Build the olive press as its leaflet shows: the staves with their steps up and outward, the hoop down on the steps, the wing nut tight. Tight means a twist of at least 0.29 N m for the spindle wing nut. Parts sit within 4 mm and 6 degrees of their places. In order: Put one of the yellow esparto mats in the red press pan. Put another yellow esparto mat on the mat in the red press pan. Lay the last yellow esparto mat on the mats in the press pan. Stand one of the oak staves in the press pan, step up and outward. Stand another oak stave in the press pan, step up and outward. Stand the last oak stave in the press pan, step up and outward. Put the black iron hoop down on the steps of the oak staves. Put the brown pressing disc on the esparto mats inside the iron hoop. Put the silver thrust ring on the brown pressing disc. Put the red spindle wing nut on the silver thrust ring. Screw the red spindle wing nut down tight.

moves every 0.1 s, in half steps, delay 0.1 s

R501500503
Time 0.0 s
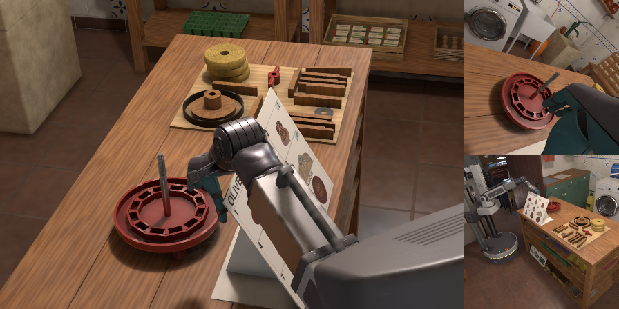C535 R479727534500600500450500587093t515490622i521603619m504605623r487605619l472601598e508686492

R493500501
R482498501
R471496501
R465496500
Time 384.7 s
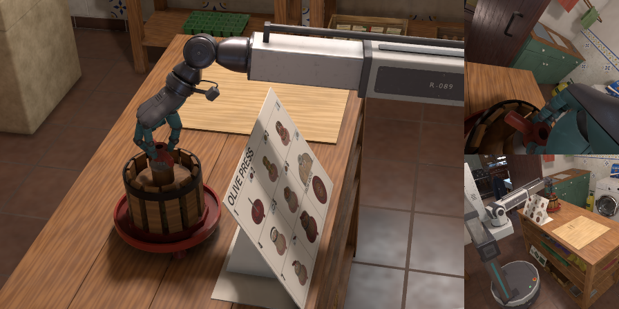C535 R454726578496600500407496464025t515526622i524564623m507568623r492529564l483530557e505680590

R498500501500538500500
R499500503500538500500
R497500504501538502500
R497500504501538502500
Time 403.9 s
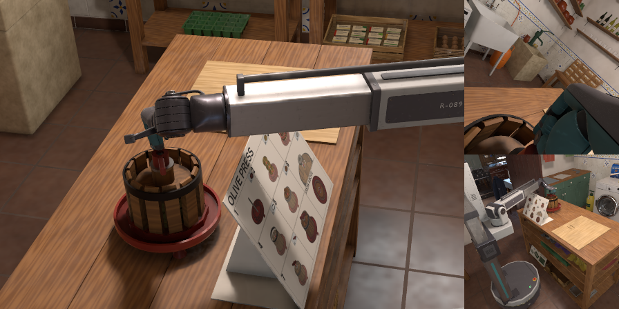C535 R450730589492597525470474592000t522545580i518550619m506536587r492531578l481532571e491690556

hold
hold
R507500505i499501500
R510500506
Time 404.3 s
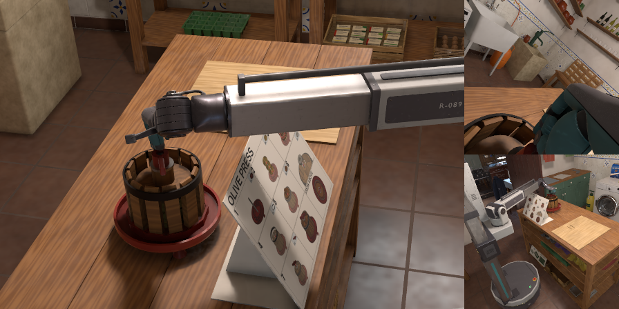C535 R450730589492597525470474592000t522545580i518550619m506536587r492531578l481532571e491690556

Ri499502501
Ri499504501
Ri499503501
Ri499500500
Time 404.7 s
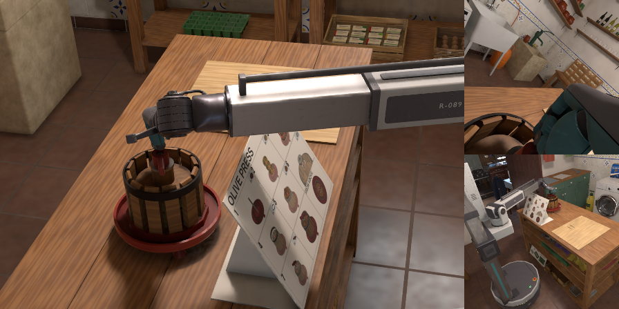C535 R450730589492597525470474592000t522545580i518550619m506536587r492531578l481532571e492690557

R506498503
R498496501i500499500
R489492497i499500500
R483478493
R481464490497500499500
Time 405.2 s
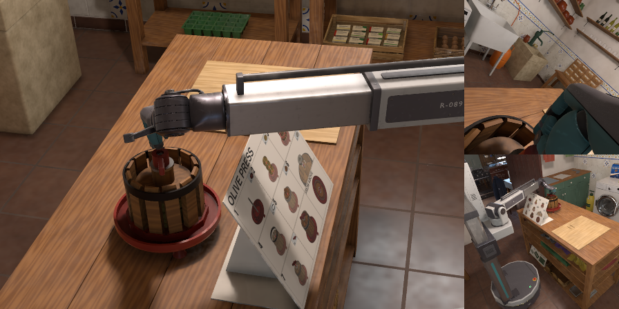C535 R449728589492597525470474592000t522545580i518550619m506536587r492531578l481532571e489689556

R495444487490500499500i500501500
R515428481484500495500i500501500
R542432461477500492500i500499500
R561444444475500491500i500499500
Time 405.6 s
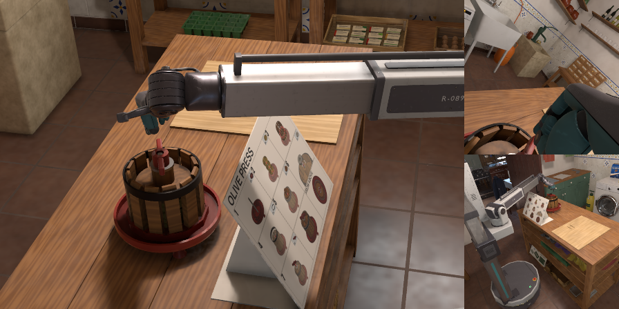C535 R452715583495599514469485594000t522545580i518550619m506536587r492531578l481532571e491674554

R563458441477500492500
R555468450481500494500
R538480466488500495500
R525488479494500497500
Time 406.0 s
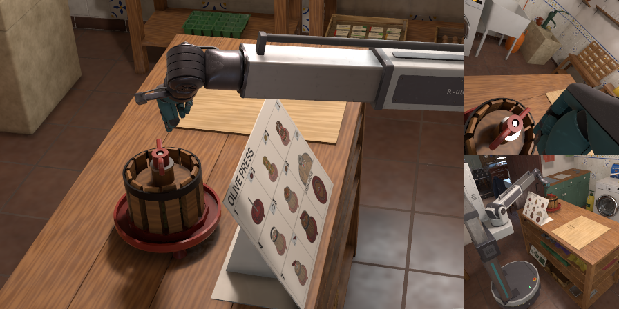C535 R463708571499600501469498595000t522545580i518550619m506536587r492531578l481532571e500664550

R512494489
hold
hold
hold
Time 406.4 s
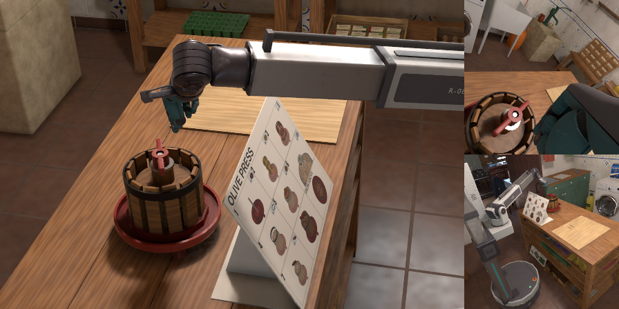C535 R465707569500600500469500595000t522545580i518550619m506536587r492531578l481532571e501663549

hold
hold
hold
hold
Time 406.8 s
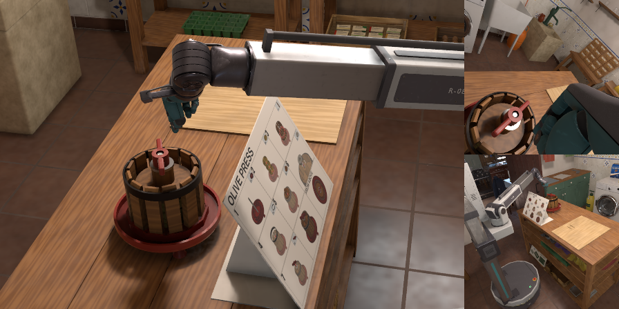C535 R465708569500600500469500595000t522545580i518550619m506536587r492531578l481532571e501663549

hold
hold
hold
hold
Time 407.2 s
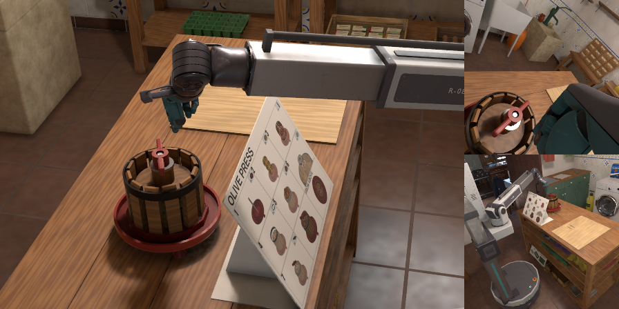C535 R465708569500600500469500595000t522545580i518550619m506536587r492531578l481532571e501663549

done
